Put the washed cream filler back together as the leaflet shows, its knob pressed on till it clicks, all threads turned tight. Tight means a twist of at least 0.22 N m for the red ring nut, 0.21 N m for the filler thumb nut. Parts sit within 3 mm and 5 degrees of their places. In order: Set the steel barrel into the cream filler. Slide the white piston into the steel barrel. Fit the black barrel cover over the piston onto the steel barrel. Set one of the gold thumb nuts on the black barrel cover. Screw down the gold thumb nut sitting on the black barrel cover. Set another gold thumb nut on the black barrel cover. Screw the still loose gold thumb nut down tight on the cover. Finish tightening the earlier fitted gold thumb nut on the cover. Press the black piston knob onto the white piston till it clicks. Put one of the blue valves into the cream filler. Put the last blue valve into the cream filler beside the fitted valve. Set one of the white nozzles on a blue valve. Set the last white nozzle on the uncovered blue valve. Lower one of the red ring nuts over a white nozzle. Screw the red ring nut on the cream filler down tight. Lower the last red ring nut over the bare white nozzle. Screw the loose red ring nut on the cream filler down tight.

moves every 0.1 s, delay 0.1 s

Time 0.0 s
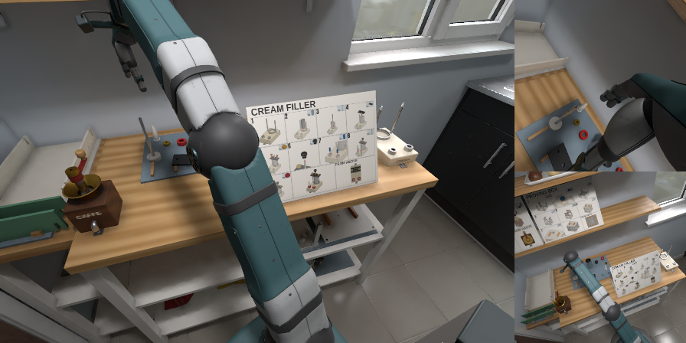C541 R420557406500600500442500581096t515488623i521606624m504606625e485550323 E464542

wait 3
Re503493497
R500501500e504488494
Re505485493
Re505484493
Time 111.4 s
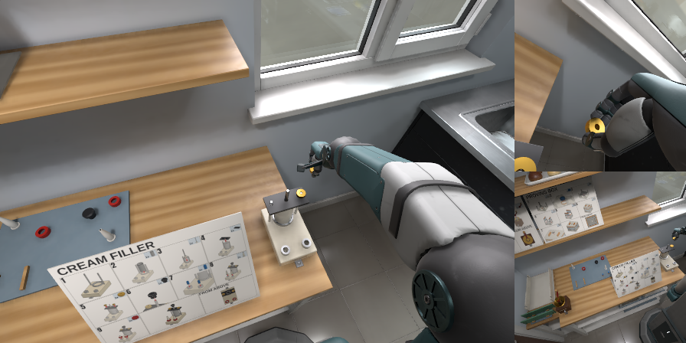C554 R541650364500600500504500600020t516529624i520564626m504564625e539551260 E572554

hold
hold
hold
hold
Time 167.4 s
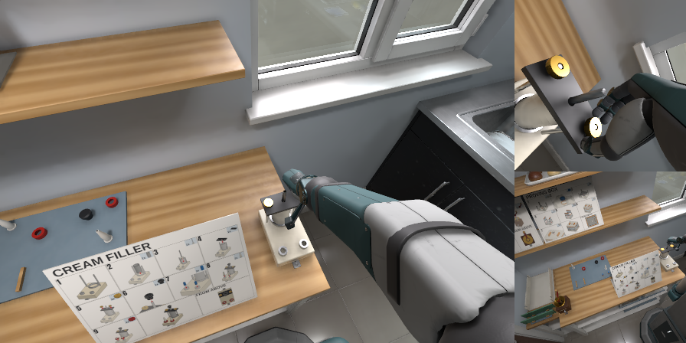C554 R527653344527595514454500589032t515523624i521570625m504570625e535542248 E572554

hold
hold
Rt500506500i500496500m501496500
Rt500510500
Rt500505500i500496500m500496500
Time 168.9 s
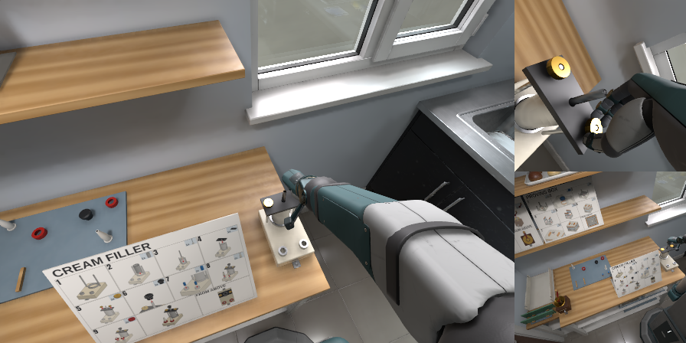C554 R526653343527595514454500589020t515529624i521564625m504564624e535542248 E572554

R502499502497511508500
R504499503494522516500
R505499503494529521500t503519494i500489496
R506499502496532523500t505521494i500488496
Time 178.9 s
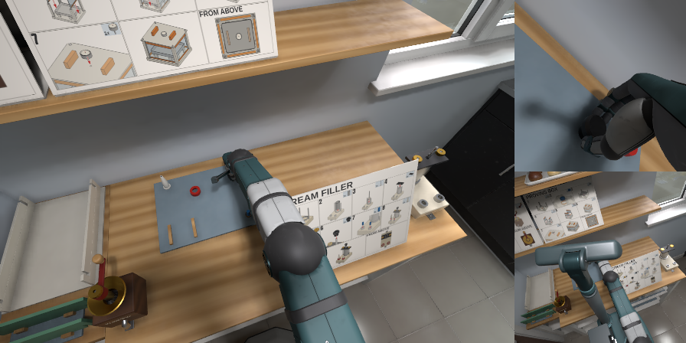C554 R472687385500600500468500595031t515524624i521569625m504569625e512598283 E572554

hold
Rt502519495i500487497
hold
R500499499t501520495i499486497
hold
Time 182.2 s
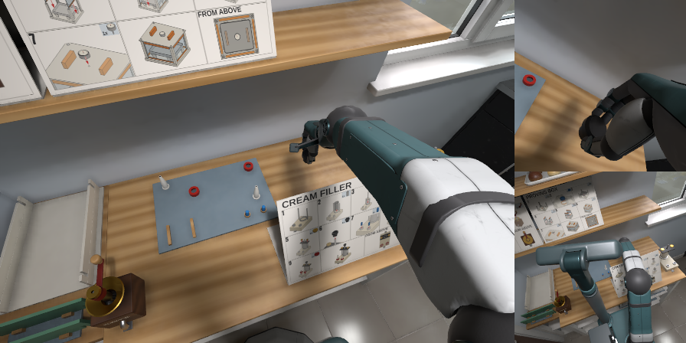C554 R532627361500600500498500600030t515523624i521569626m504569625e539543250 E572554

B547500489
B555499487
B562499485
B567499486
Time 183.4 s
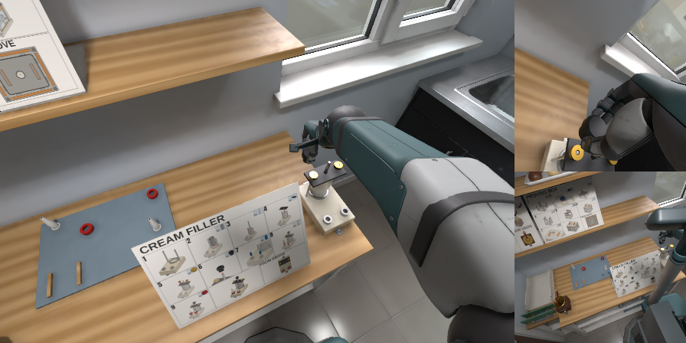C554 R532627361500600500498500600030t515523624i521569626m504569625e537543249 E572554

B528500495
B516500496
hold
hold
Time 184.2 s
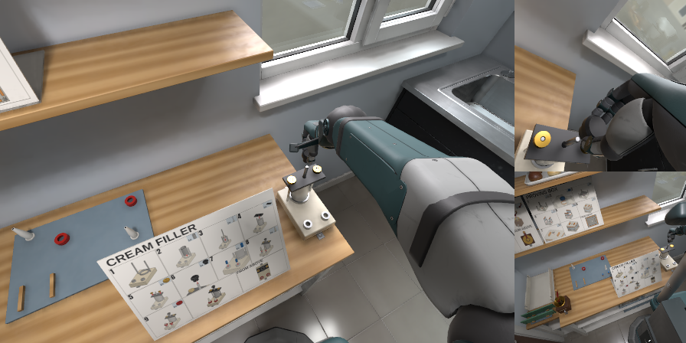C554 R532627361500600500498500600030t515523624i521569626m504569625e538543249 E572554

hold
hold
R502511500
R504521500500501500500
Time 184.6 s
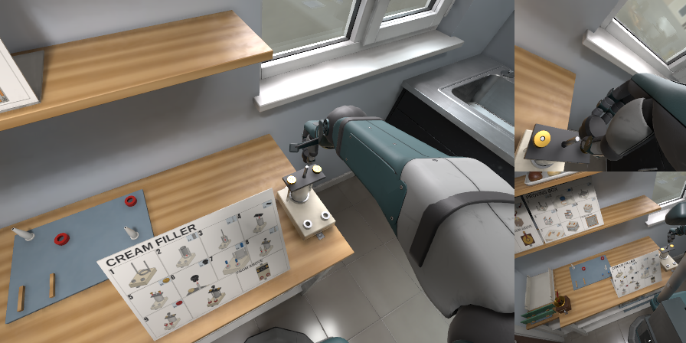C554 R532627361500600500498500600030t515523624i521569626m504569625e538543249 E572554

R504524500
R502519501
R500515500
R500513499
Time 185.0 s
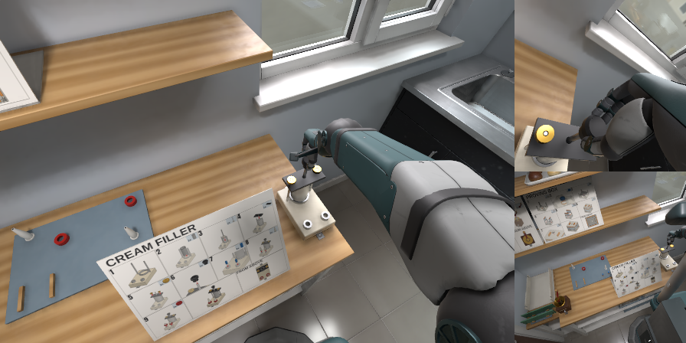C554 R533636361500600500499500600030t515523624i521569626m504569625e538545252 E572554

R500508499
hold
hold
R500501500t503527492i499481494m501491497
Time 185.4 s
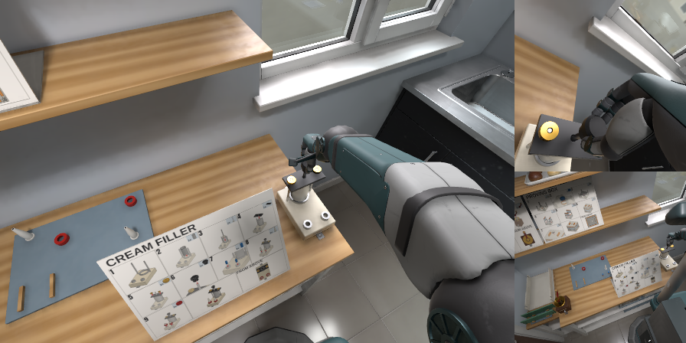C554 R533639361500600500499500600030t515524624i521569626m504569625e538546254 E572554

R500503500t504529491i499480493m501490497
R500505500t504530490i499478492m501489496
R500508500
R500511500
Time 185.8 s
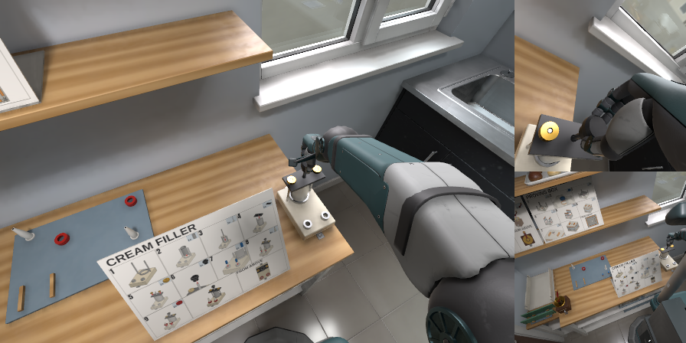C554 R533639361500600501499499600030t515523624i520568625m504568625e538546254 E572554

R500513499
R500514499t503531490i500480494m501491498
R500515499
hold
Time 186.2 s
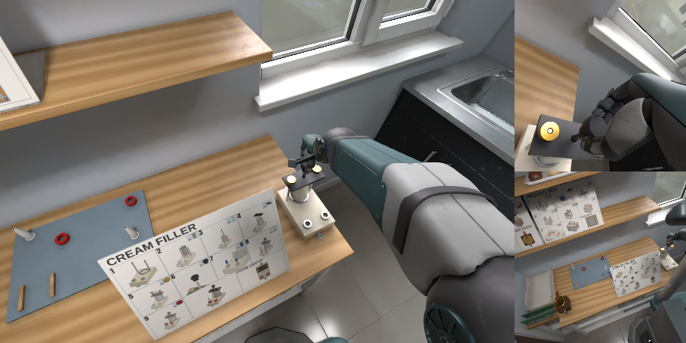C554 R533640362500600502499498600029t515524624i521568625m504568624e538546255 E572554

hold
R500511499
R500507499
R500503499
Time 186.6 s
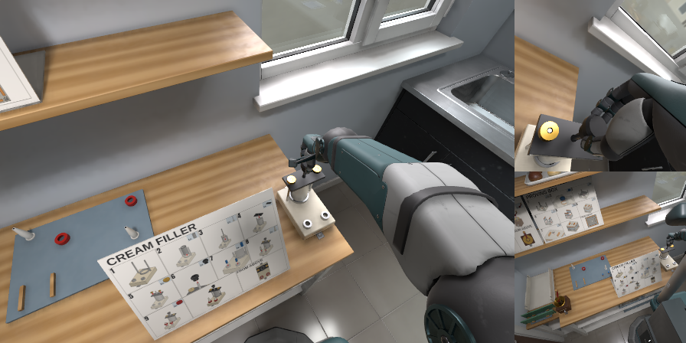C554 R533640362500600501499499600030t515524624i522568625m504568625e538546255 E572554

R499501499
R499500499
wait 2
Rt501516496i499489497m500495498
R500501500t500499500i500499500m500499500
Rt500498500i500502500m500502500
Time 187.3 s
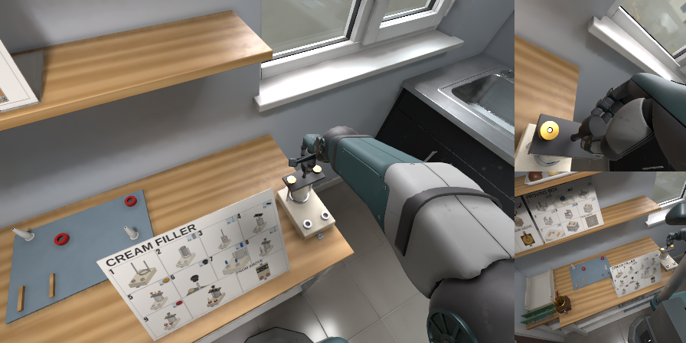C554 R533639361500600501499499600030t515524624i522568626m504569625e538546254 E572554

Rt500496500i500504500m500504500
Rt500492500i500510500m500510500
Ri499510500m500509500
Rt500496500i499505500m500505500
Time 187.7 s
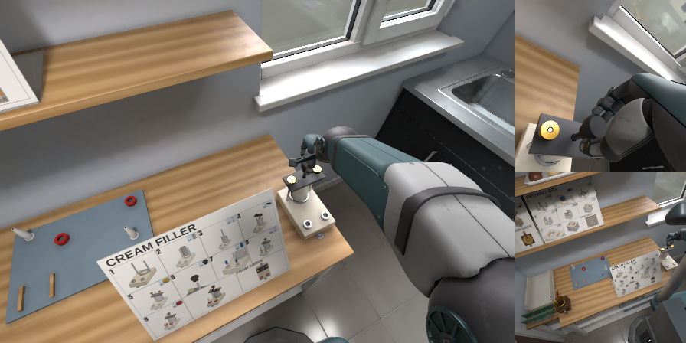C554 R533640361500600500499500600040t515519624i522573626m504574625e538546254 E572554

hold
Rt500501500m500499500
hold
R500493500
R500482500
R500474499
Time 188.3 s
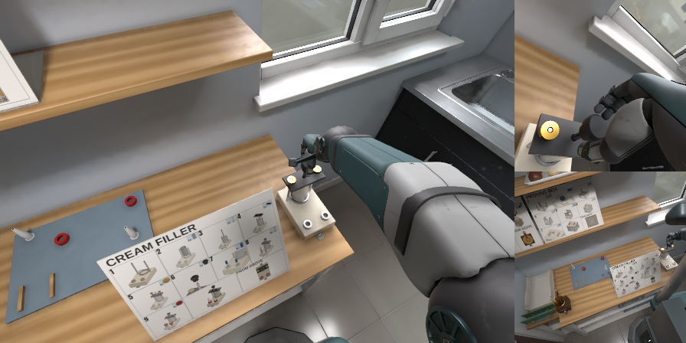C554 R533639361500600500499500600048t515515624i521578626m504578625e538546253 E572554

R500473499
R500480499
R500490500
hold
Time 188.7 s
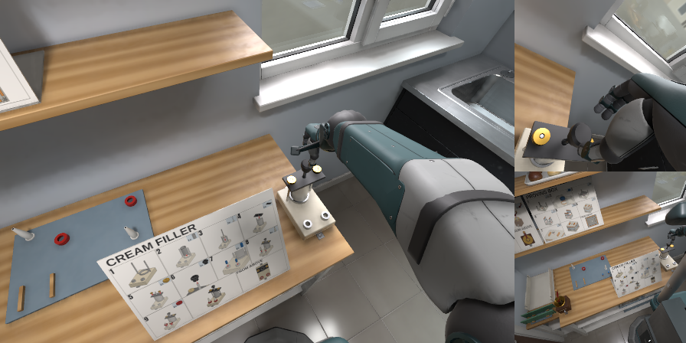C554 R533629361500600500499500600048t515516624i521578626m504578625e538543250 E572554

hold
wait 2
R500501500
hold
hold
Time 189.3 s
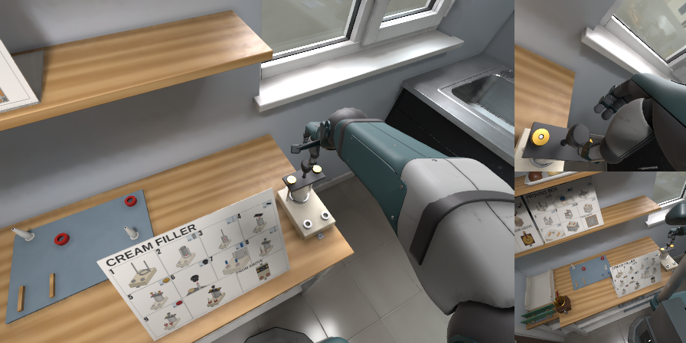C554 R533629361500600500499500600048t515516624i521578626m504578625e538543250 E572554

R501500500
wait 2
B498500500
B492500502
B484500504
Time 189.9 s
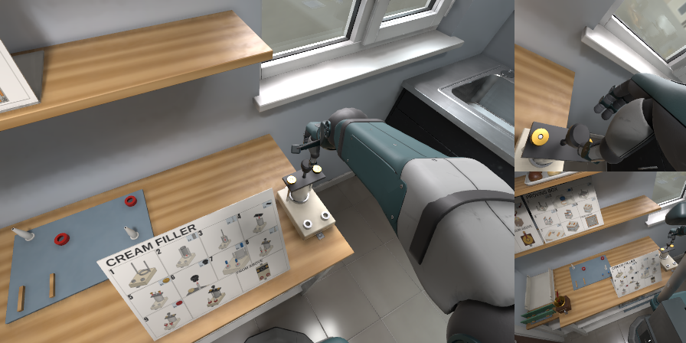C554 R533629361500600500499500600048t515516624i521578626m504578625e538543250 E572554

B475500506
B466500508
B458500511
B451499512
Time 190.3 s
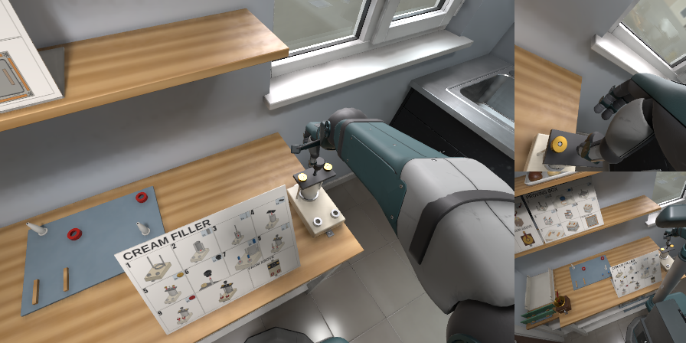C554 R533629361500600500499500600048t515516624i521578626m504578625e538543250 E572554

B444499514
B439499514
B434499515
B430499516
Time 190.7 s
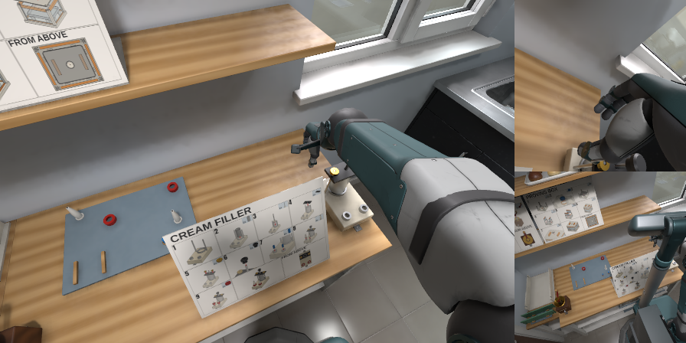C554 R533629361500600500499500600048t515516624i521578626m504578625e535543249 E572554

B427499516
B426499517
B426499517
B427499517
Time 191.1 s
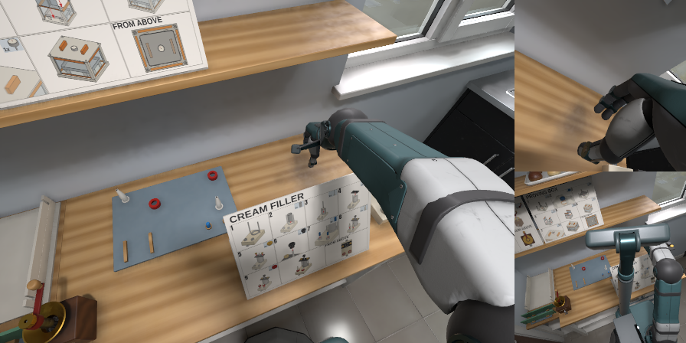C554 R533629361500600500499500600048t515516624i521578626m504578625e539543250 E572554

B429499517
B432499516
B436499515
B441499513
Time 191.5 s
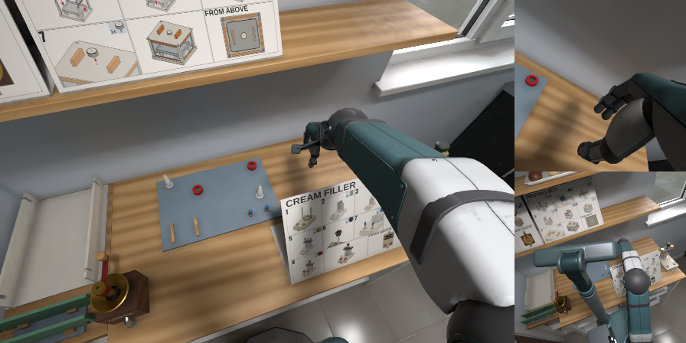C554 R534629361500600500499500600048t515516624i521578626m504578625e539543250 E572554

B446499512
B453499510
B461500509
B470500506
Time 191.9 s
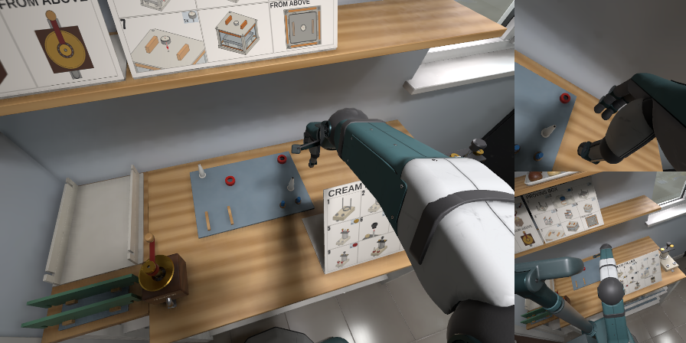C554 R534629361500600500499500600048t515516624i521578626m504578625e539543250 E572554

B478500505
B486500504
hold
hold
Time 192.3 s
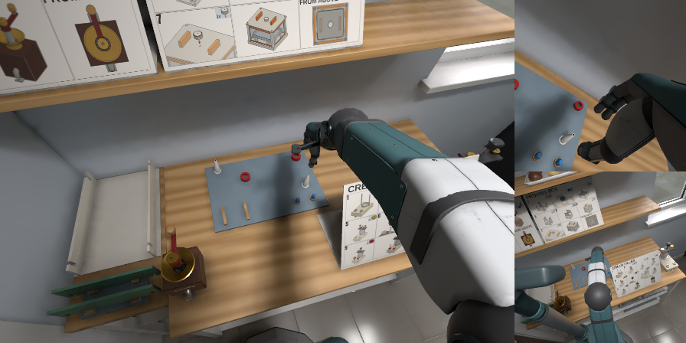C554 R534629361500600500499500600048t515516624i521578626m504578625e539543250 E572554

hold
hold
hold
hold
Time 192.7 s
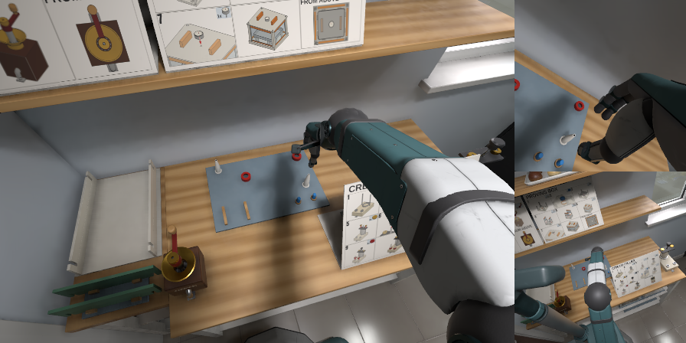C554 R533629361500600500499500600048t515516624i521578626m504578625e538543250 E572554

hold
R500512499t500505500i500494500m500495500
R500526498
R501541497t500505500i500494500m500495500
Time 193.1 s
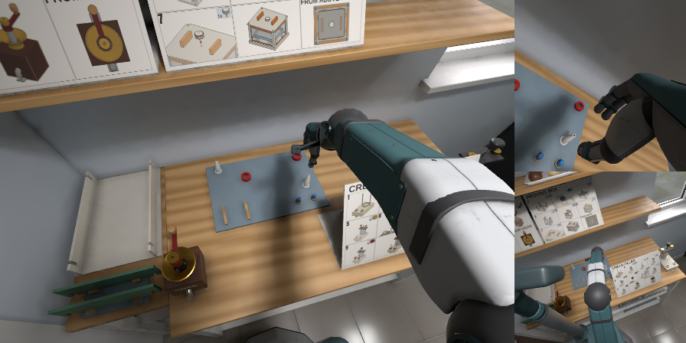C554 R533630361500600500499500600046t515516624i521577626m504577625e538544251 E572554

R502549497t500504500i500494500m500495500
R502553496t500504500m500495500
R501554495t500504500
R501553495t500503499i500497499
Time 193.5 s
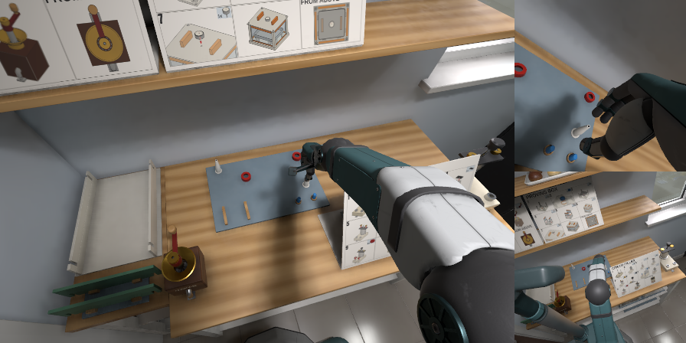C554 R534649360500600500499500600033t515522625i521569626m504570625e538548257 E572554

R501550496t501507498i500495498m500498499
R502541497t500501500i500501500m500499500
R501529498i500502501
R501515498i500503501m500501500
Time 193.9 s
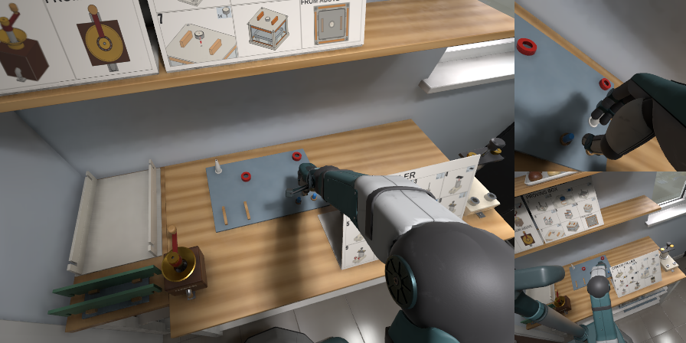C554 R534670358500600500499500600024t516527623i521565625m504568625e539556265 E572554

hold
hold
hold
hold
